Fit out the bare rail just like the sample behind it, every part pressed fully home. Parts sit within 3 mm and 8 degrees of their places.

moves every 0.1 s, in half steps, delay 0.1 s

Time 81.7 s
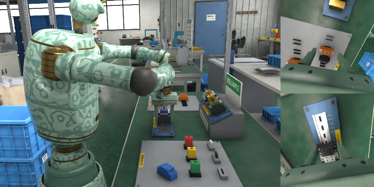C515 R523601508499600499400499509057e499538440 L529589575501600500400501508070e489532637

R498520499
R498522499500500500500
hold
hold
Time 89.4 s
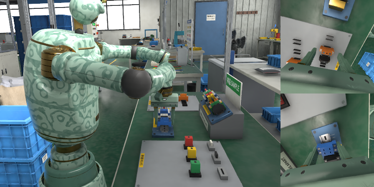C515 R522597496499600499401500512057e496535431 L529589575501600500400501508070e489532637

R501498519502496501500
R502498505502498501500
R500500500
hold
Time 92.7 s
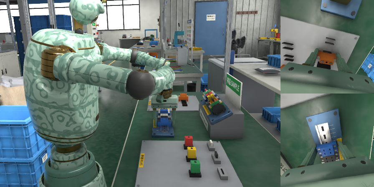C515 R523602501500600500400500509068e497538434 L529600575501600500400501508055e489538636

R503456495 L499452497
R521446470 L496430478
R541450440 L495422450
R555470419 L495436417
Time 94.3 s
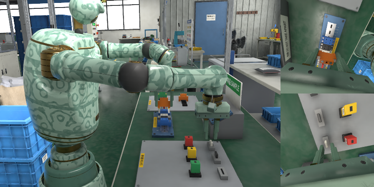C515 R559595449499600499400499509021e493530423 L522581501500600500400500509055e512525573

L496546444
R499498502500500500500 L499540472
L499524490
R500498500 L500510500
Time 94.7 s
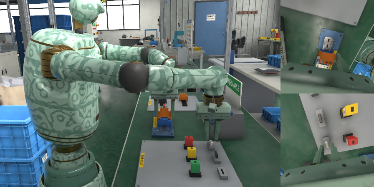C515 R560595449499600499400499509021e493530423 L522588492500600500400500508055e510531565

hold
hold
hold
hold
L499516502
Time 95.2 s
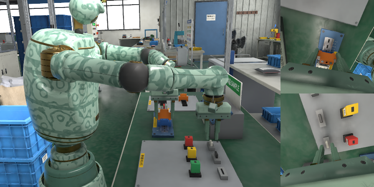C515 R560595449499600499400499509021e493530423 L522589493500600499400500509055e510531565

L499532502
L499538502
L499534502
L499526502
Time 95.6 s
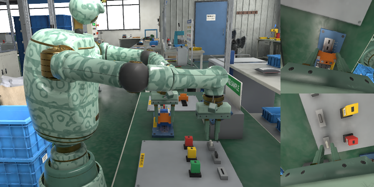C515 R560595449499600499400499509021e493530423 L522595493500600499400500508055e510536565

L499522502
L499518502
L497518501
hold
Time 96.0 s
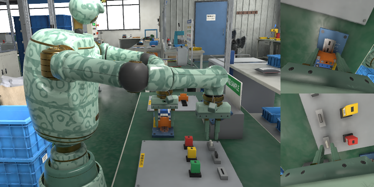C515 R559595449499600499400499509021e493530423 L522598493500600499400500508055e509537565

hold
hold
hold
R500512500 L498508499500500500515
R500524500 L498500499
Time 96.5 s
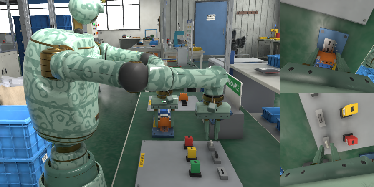C515 R559597449499600499400499509021e493531423 L522599493500600500400500508070e510538565

R500526500 L501496498
R500516500 L500492500
R499510502
hold
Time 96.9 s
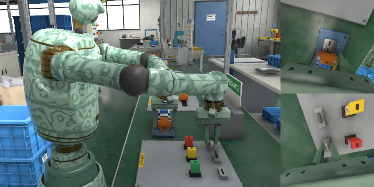C515 R560600449499600499400499509021e493533424 L522598493500600499400500508070e510537565

hold
R498498499500500500479
hold
hold
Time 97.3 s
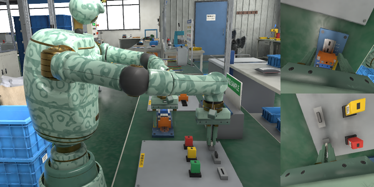C515 R560601449499600499400499509006e493533424 L522598493500600499400500508070e510537565

hold
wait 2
R500478500 L499476502
R497458505 L500452504
R486442526 L508426523
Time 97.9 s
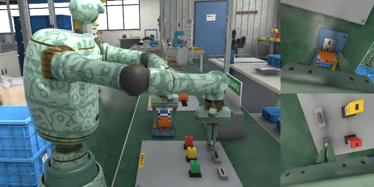C515 R560597450499600499400499509006e493531424 L522593493500600499400500508070e510534566

R473440554 L515420547
R462454579500500500500 L529440577
R454474593 L535470599
R451490599 L541494609
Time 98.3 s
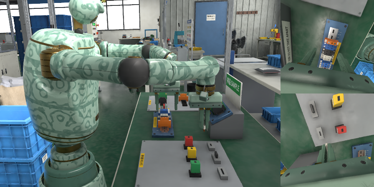C515 R553588464500600499400500509006e494527423 L527582507501600499400501509070e512527579

R451494599 L542504611
R451496599 L540510610
R451496599 L540510610
R451496599 L540508610
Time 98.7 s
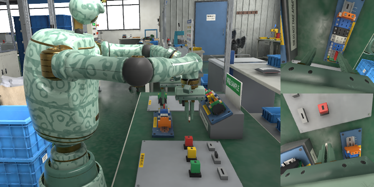C515 R543587484500600499400500509006e497527429 L537583530501600499400501509070e511529599

R452496597 L539508608e476518578
R450496596 L539508608
R451496599 L540510610
R452496597 L540508610
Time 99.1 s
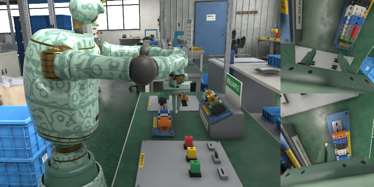C515 R533586504500600499400500509006e501528440 L545585553501600499400501509070e505532614

R453496591 L539508608500500500500
R463496573 L542508607
R473498554 L541508609
R484498530 L539508608
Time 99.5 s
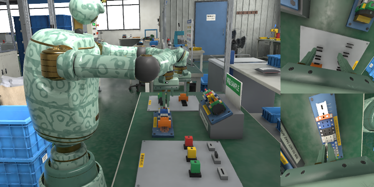C515 R526585520500600499400500509006e503529452 L554587575501600499400501509070e500534624

R492498514 L538506602
L530506582
L524502561
R498500499 L513502534
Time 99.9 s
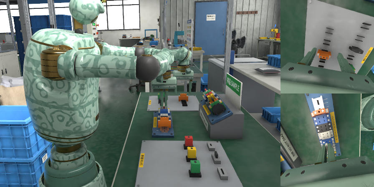C515 R525585522500600499400500509006e503529453 L561588593501600499400501509070e497535628

L507500517
hold
hold
hold
hold
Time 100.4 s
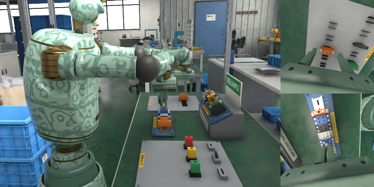C515 R525586522500600499400500509006e503529453 L562589595501600499400501508070e496535628

hold
hold
L498498499
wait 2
R498504499
R498510499
R500514500
R500516500
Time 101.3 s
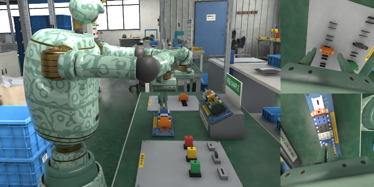C515 R525587522500600499400500509006e503530453 L562589595501600499400501508070e496535628

R497516501
R498518499
R498516499
R500512500
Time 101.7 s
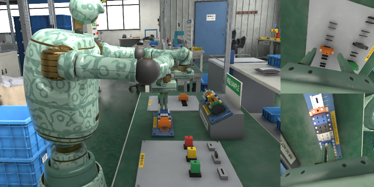C515 R525590522500600499400500509006e503532453 L562588595501600499400501508070e496535628

R498510499
hold
hold
hold
R498506499500500500523 L500514500
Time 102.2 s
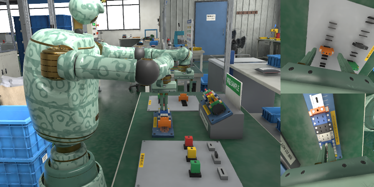C515 R525590522500600499400500509006e503532453 L562589595501600499400501508070e496535628

R498502499 L500530500
R500498500 L500542500
L498546499
L498538499
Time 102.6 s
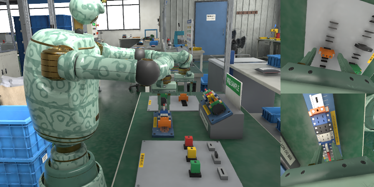C515 R525591522500600499400500509029e503532453 L562597595501600499400501508070e496539628

L500524500
L500510500
hold
hold
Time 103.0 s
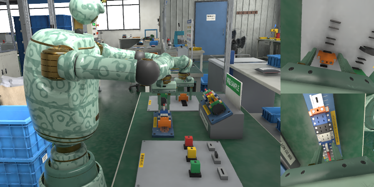C515 R525591522500600499400500509029e503532453 L562600595501600499400501508070e496540627

L498498499500500500475
hold
hold
L499500502
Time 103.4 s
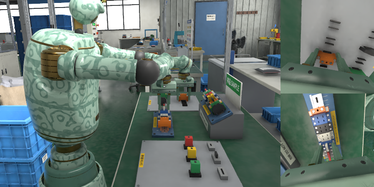C515 R525591522500600499400500509029e503532453 L562600595501600499400501509055e496540627

hold
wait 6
R500480496 L500478500
R500462484 L497454496
R503462449 L486436467
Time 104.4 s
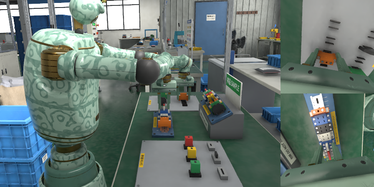C515 R525586520500600499400500509029e503530452 L562594595501600499400501508055e496538628

R506480413 L474438434
R513494389 L466452407
R512504386 L461472395
R510508385 L457484390
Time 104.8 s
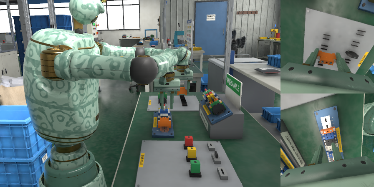C515 R527585500500600500400500509029e498528434 L556586578501600500400501508055e499534625

R510508385 L456488388
R510506385 L456490388
R511506388 L460488390
R512508386 L457488390
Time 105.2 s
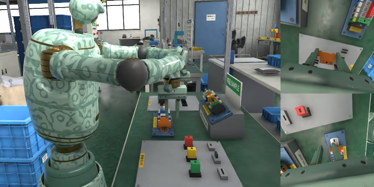C515 R530587474500600500400500509029e489528417 L546584553501600499400501509055e505532616

R510508385500500500512 L457488390
R510508385 L457488390
R511506388 L458488389
R511506388497500501500 L459488391
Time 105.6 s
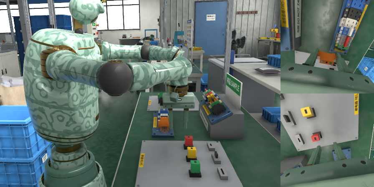C515 R532588453499600501400499509041e479527404 L538582533501600500400501509055e510529601

R511506388 L458488393
R511508388 L459488391
R511506388 L459490391
R509506387 L460492390
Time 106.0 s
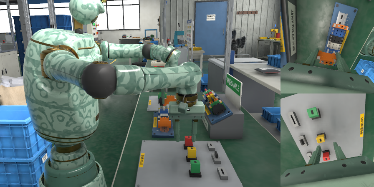C515 R534590426499600500400499508041e470527397 L528580507500600500400500509055e513526581

R510506394 L460498394
R507506415 L465512413
R506504439 L474526434
R503500465 L486526463
